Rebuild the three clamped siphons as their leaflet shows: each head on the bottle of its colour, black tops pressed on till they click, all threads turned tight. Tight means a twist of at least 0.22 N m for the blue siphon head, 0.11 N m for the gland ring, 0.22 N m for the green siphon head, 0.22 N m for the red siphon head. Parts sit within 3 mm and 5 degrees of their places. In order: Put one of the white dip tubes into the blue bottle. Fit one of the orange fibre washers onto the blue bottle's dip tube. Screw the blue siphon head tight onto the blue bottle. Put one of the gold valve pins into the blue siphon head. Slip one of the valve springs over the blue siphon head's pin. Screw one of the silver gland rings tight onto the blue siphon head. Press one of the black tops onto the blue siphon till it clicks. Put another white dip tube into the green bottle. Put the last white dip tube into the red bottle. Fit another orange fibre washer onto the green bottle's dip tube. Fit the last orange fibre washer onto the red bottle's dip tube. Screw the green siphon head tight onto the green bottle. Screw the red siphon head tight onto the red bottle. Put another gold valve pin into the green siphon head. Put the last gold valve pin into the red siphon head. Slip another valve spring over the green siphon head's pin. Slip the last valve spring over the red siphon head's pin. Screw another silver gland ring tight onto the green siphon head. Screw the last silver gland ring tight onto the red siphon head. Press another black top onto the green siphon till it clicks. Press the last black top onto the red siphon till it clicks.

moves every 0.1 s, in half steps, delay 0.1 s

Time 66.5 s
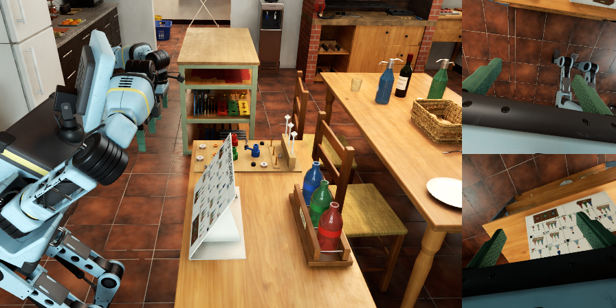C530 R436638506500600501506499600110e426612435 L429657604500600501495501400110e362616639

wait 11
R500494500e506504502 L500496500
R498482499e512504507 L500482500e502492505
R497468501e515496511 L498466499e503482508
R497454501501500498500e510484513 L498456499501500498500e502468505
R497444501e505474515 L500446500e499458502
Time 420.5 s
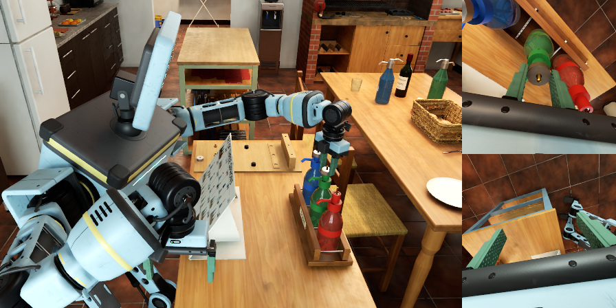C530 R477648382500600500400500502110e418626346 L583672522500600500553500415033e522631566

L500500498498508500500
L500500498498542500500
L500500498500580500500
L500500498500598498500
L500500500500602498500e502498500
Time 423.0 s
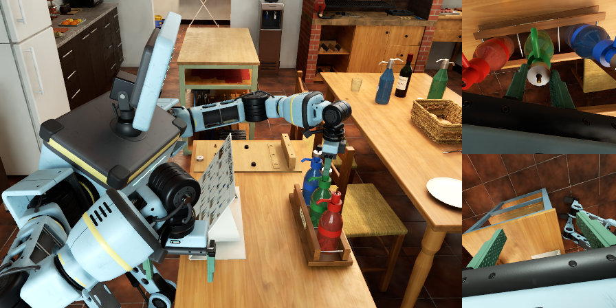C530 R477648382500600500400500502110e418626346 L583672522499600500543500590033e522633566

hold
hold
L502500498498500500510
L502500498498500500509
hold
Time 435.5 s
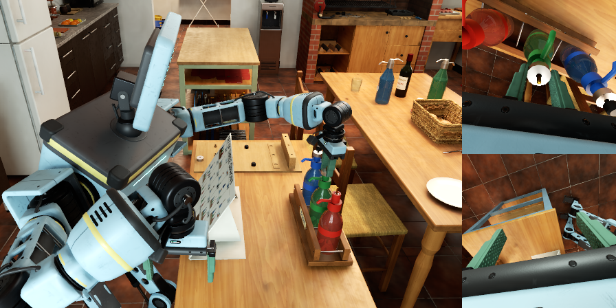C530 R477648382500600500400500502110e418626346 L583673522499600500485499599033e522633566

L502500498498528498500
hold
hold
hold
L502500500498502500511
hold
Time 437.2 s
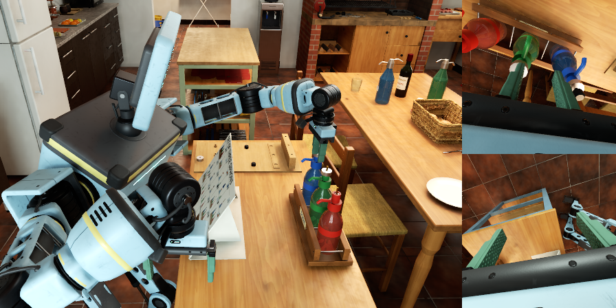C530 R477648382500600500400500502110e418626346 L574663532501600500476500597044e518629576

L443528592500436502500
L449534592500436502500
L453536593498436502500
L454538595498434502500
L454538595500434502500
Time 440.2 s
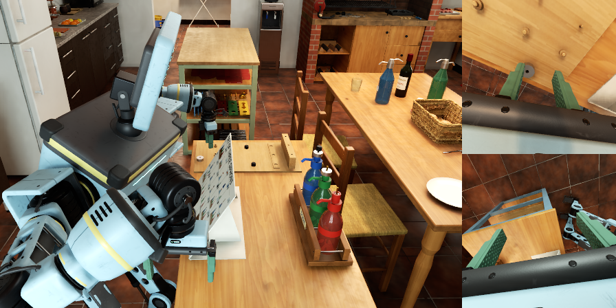C530 R477648382500600500400500502110e418626346 L472712635500600500534500406044e401641615

L444550502498454500500e523400492
L456550501500466500500e526444498
L478538500e524474504
L492522499500498500500e518490503
Le508498503
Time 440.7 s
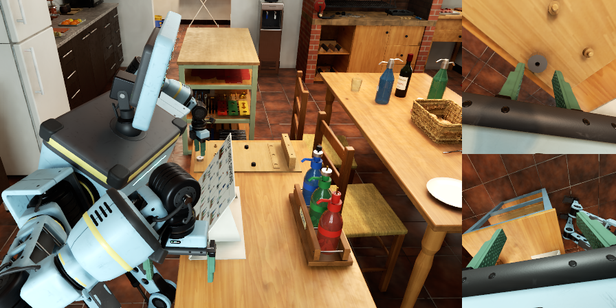C530 R477648382500600500400500502110e418626346 L462723636500600500557500418044e408618614

hold
hold
L502516502500502500500e517498507
L504530504e533494513
L502530504e533496513
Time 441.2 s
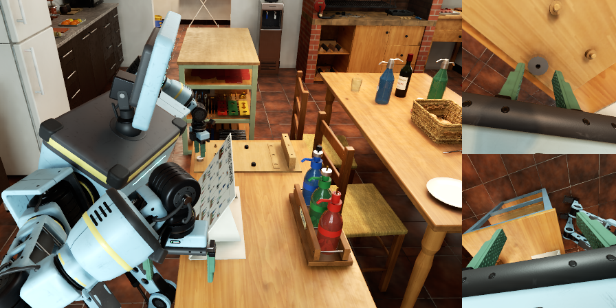C530 R477648382500600500400500502110e418626346 L462725636500600500556500417044e409618615

L500524502e525498510
L498520500e523498508
L498516500e522496506
L500510500e512498503
Le502498500
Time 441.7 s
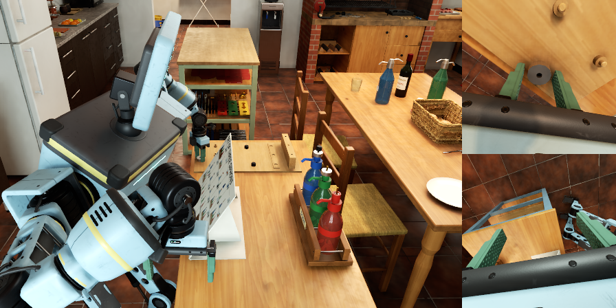C530 R477648382500600500400500502110e418626346 L462731636500600500556500417044e417617618

hold
L500498500500500500460
L500500500500500500460
L500500500500500500460
L500500500500500500490
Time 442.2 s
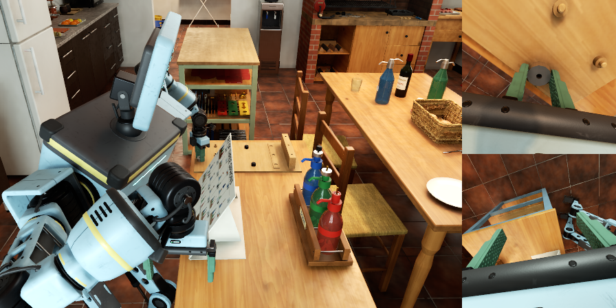C530 R477648382500600500400500502110e418626346 L462731636500600500556500417033e417617618

L500500500500500500490
L500500500500500500490
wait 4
L518488503
L537476509
L565472513500496500500
L587472517500490500500
L599470518500486500500
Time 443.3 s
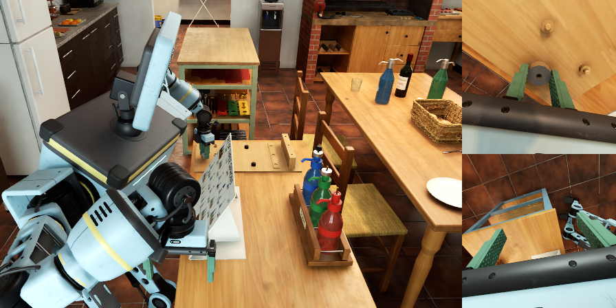C530 R477648382500600500400500502110e418626346 L470727638500600500557500418033e421617619

L601468518500484500500
L601466516500484500500
L601462514500484500500
L600460510500484500500e557522511
L598458506500482500500e558524509
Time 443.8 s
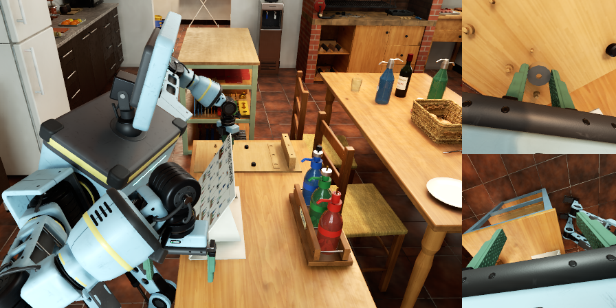C530 R477648382500600500400500502110e418626346 L498717643500600500569500427033e437620623

L596454502500480500500e560522505
L595452495500482500500
L595448489502482500500
L591444485502480500500
L588442477500478500500
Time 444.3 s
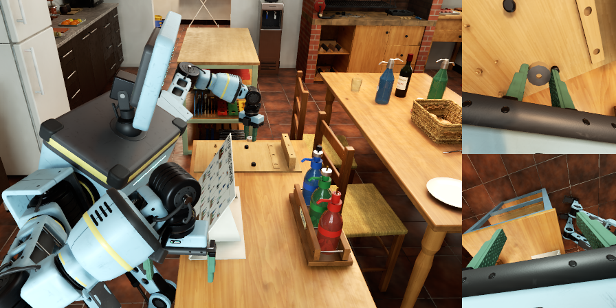C530 R477648382500600500400500502110e418626346 L524704642500600500580500440033e454626624

L583440468500480500500
L577440460502480500500
L574438452502478498500
L567440441500478498500
L562440433500478500500
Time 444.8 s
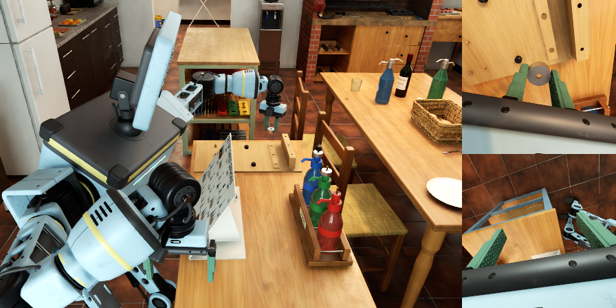C530 R477648382500600500400500502110e418626346 L547688633500600500591500458033e471635621

L554444426502480500500
L549446418502478500500
L543450413500478500500
L537456409500478500500e557510460
L534460404500480500500e545488465
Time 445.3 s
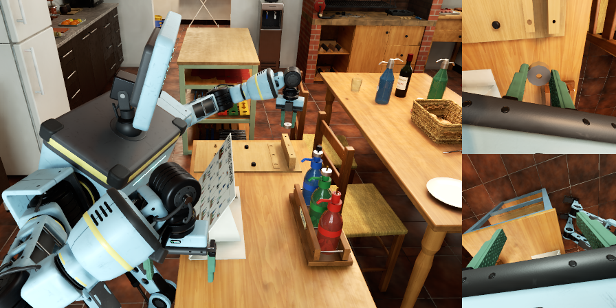C530 R477648382500600500400500502110e418626346 L561673612500600500598500478033e490646612

L528462404500480500500e539474469
L526466402500478500500e535470469
L524470400500478500500e537472465
L522474395500478500500e539478459
L518478395498478500500e540480457
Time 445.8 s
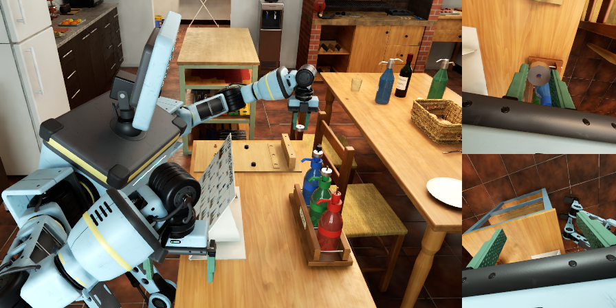C530 R477648382500600500400500502110e418626346 L569664586500600500600500498033e501640602

L518480395498480500500e536482455
L518484395500480500500e540482447
L516486395500480500500e536474447
L515490393498480500500e530466448
L515490393498480500500e529462444
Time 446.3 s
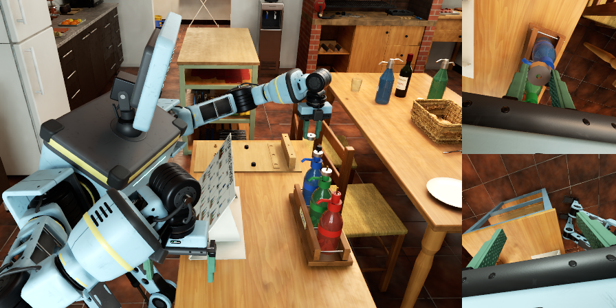C530 R477648382500600500400500502110e418626346 L575659554500600500598500520033e514632586

L517494393500480500500e531470434
L516498395500482500500e532484428
L517502393500484500500e528490422
L517504393500484498500e527492418
L517506393498482498500e525490412
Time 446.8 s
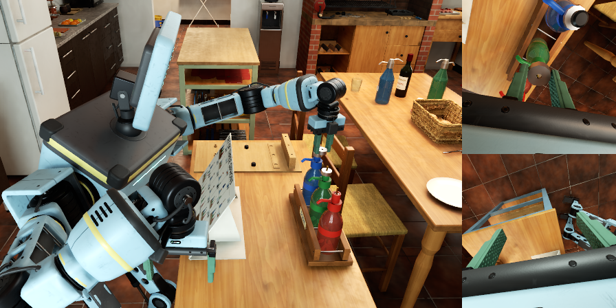C530 R477648382500600500400500502110e418626346 L579658528499600500594501535033e520628570

L514510395498484500500
L514512395500486500500
L516520405500488500500
L513524417500490498500
L508520444
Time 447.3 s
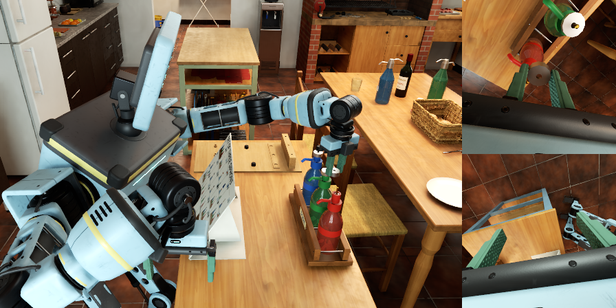C530 R477648382500600500400500502110e418626346 L584662497499600500587501549033e525627540

L504514470
L503506490
L502502496
hold
hold
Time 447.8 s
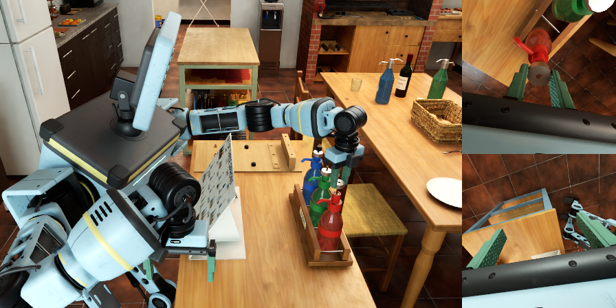C530 R477648382500600500400500502110e418626346 L585664491500600500586500550033e524628535

L498512500
L498522500
L500524500
L500518500
L500518500
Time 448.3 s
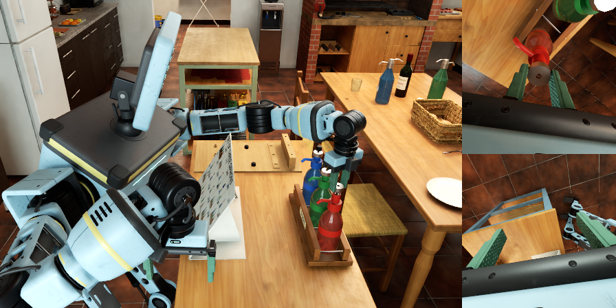C530 R477648382500600500400500502110e418626346 L585668491500600500586500550033e525630536

L500516500
L500512500
L500512500500508500500
L500508500500544500500
L500504500500586500500e500496502
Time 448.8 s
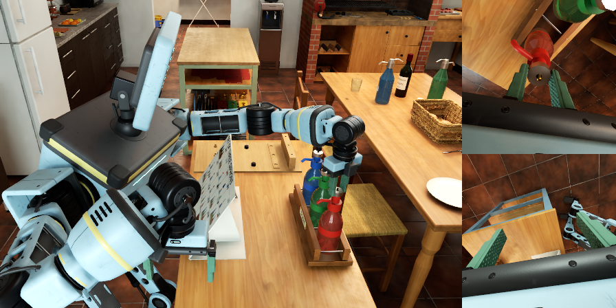C530 R477648382500600500400500502110e418626346 L585672491500600500588500548033e525632537

L500502500500606500500
L500502500500602500500
L500502500500562500500
L500502500500522500500
hold
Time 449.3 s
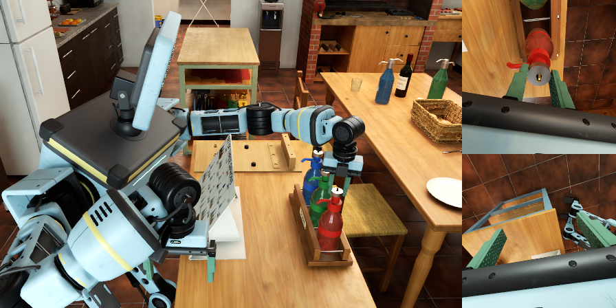C530 R477648382500600500400500502110e418626346 L585672491500600500596500473033e525632538

hold
L500502500500546500500
L500502502502592500500
L500502502502608500500e500496498
L500502502502608498500
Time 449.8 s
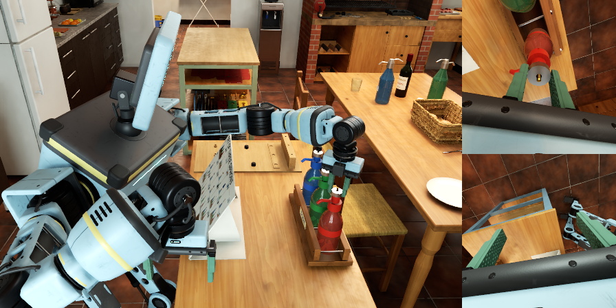C530 R477648382500600500400500502110e418626346 L585672491500600500581500441033e525632537

L502502502500608498500
L502502502500610500500
L502502502502610498500e502496496
L502502502502610498500
L502502502500608498500
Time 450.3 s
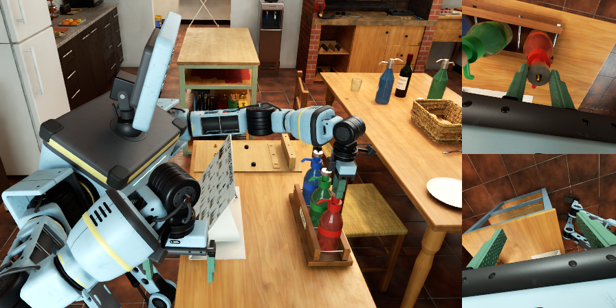C530 R477648382500600500400500502110e418626346 L585672491500600500491500400033e525632537

L502502502502608498500
L502502500502610498500e498496498
L502502500502610498500
L502502500502610498500
L502502500500608498500
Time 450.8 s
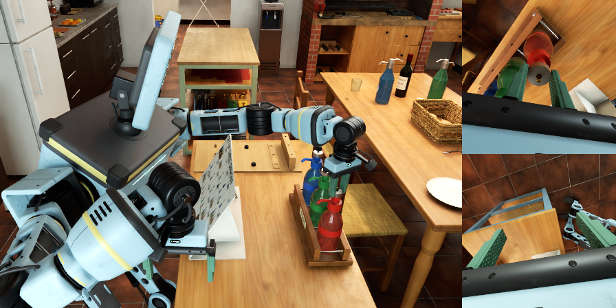C530 R477648382500600500400500502110e418626346 L585672491499600499410499456033e525631537

L502502500500610496500
L502502500500610496500e502496504
L502502500500610496500
L502502500500610496500
L502502500500610498500
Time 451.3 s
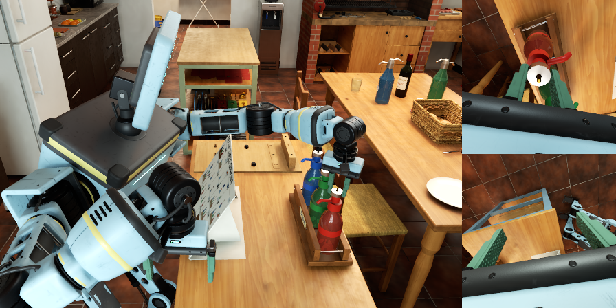C530 R477648382500600500400500502110e418626346 L585672491499600500416499555033e525631537

L502502500500610498500e500498504
L502502500500608498500
L502502500500608498500
L502502500498610498500
L500502500498604498500e501498508
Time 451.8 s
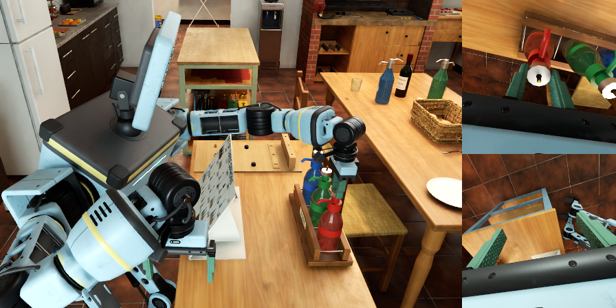C530 R477648382500600500400500502110e418626346 L585672491499600500513500599033e525632537

L500502498500564498500
L500502498500522500500
hold
hold
L500502500500500500510
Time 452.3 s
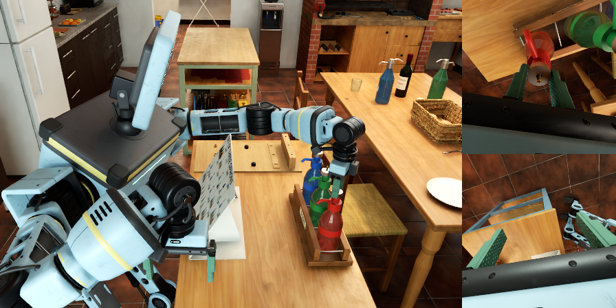C530 R477648382500600500400500502110e418626346 L585672491500600500551500586033e525631537

hold
hold
hold
L500498498498492500500
L502498500498456500500
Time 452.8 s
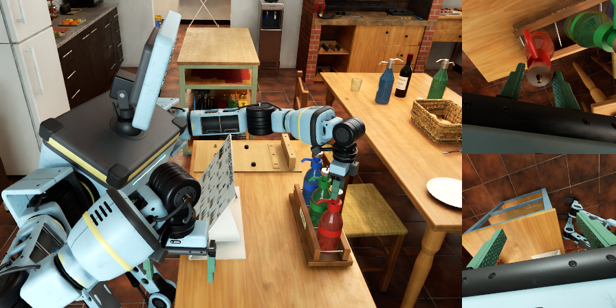C530 R477648382500600500400500502110e418626346 L585673491500600500551500586043e525631537

L502498500500420500500
L500498500500402500500
L500500500500400500500e502496498
L500500502500398502500
L500500500500400502500
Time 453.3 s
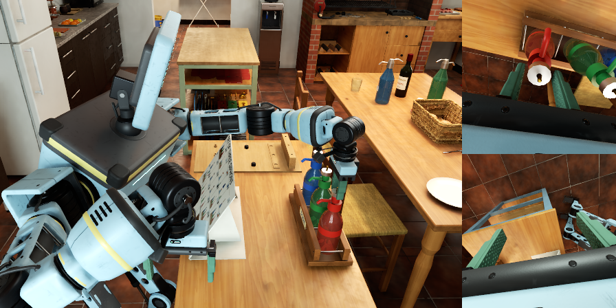C530 R477648382500600500400500502110e418626346 L585673491500600500474500597043e525632537

L500498498500400500500
L500500498500398500500e498498502
L500500500498398500500
L500500502498400500500
L500500502500400502500
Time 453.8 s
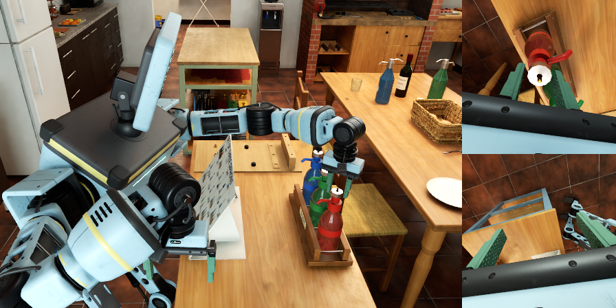C530 R477648382500600500400500502110e418626346 L585672491500600500410500544043e525632537

L500500500500398502500e500496494
L500500498500398500500
L500500500500398500500
L500502500500400502500
L500500500498400502500e498496504
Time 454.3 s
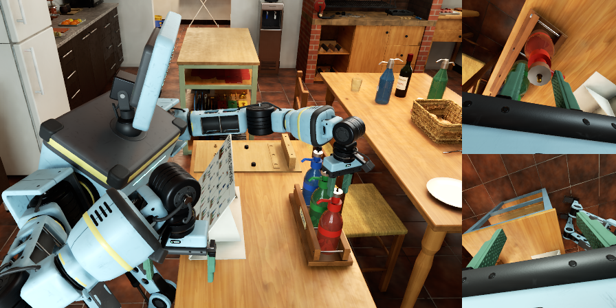C530 R477648382500600500400500502110e418626346 L585672491500600500412500452043e525632537

L498500500500400500500
L500500500500400500500
L500500500500400500500
L500500500498398500500
L500500500498398500500e502498502
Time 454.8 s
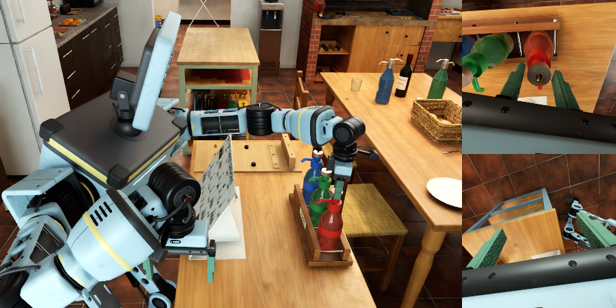C530 R477648382500600500400500502110e418626346 L585672491500600500487500401043e525632537

L500502500500406502500
L500500500500442502500
L500500500500480500500
L500500500
L500500500500500500460
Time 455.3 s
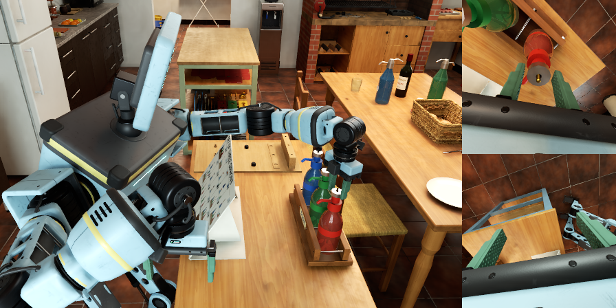C530 R477648382500600500400500502110e418626346 L585672491500600500550500413043e525632537

L500500500500500500460
L500500500500500500460
L500500500500500500490
L500500500500508500490
L500500500500544500490
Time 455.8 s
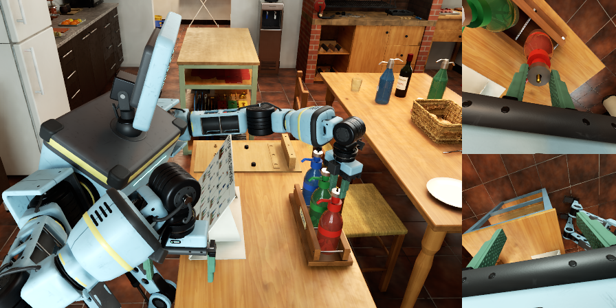C530 R477648382500600500400500502110e418626346 L585672491500600500550500413033e525632537

L500500500500580500500
L500500500500596500500e498496502
L500500500500600498500
L500500500500600498500
L500500500500602500500
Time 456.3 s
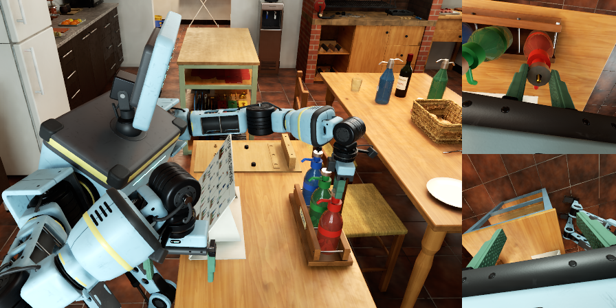C530 R477648382500600500400500502110e418626346 L585672491500600500474500403033e525632537

L500500500500602500500
L500500502500602498500e502494504
L500500502500600498500
L500500502500600498500
L500500502502600498500
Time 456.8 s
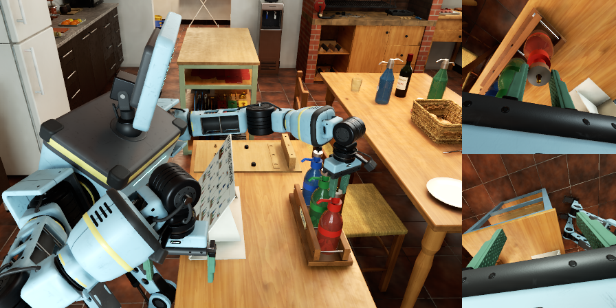C530 R477648382500600500400500502110e418626346 L585672491500600499406499466033e525632537

L502500502502600498500
L502500502500600498500e500498502
L502500502500602498500
L502500502500602498500
L502500502500602496500
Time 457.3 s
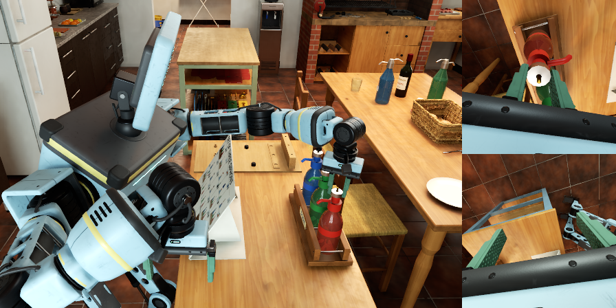C530 R477648382500600500400500502110e418626346 L585673491499600500412499548033e525632537

L502500502500600496500e502494506
L502500502500600498500
L502500500500600498500
L504500500500602498500
L504500500498602498500
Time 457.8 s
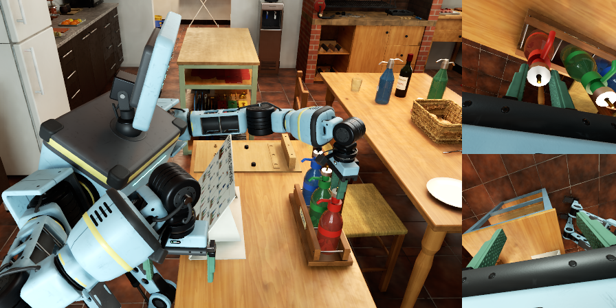C530 R477648382500600500400500502110e418626346 L584673491499600500488500599033e525632537

L504500500498594498500e500498506
L502500500498560498500
hold
hold
hold
